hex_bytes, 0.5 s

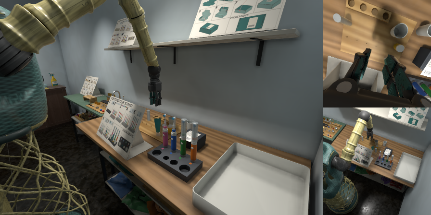R -51 313 1033, 0 100 0, 72 0 -70, 41. Base. Camera 1335, -1 32 95, 100 2 0

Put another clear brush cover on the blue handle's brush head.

A54290929800800800A17800800800
